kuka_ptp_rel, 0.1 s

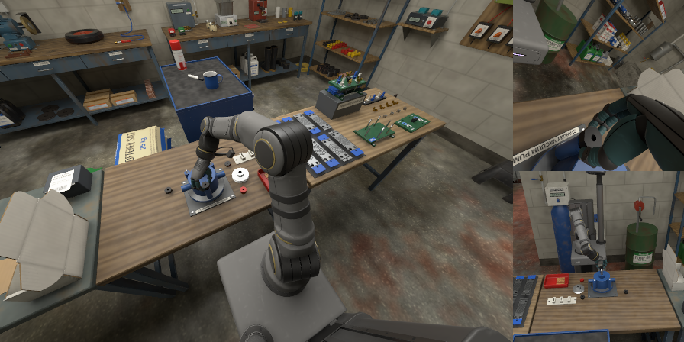R joints 16 25 27 97 25 74 -116, 417 135 130, 0 0 -100, -45 89 0, 24, tips 13 19 104, 20 55 105, 5 55 105. Torso joints 513. Base. Camera 8 125 660, 56 -28 -78, -45 -89 0

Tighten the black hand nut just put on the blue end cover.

PTP_REL {A1 0.23, A2 -4.89, A3 -0.49, A4 5.79, A5 4.68, A6 -7.48, A7 6.59}
GRIP(8.6)
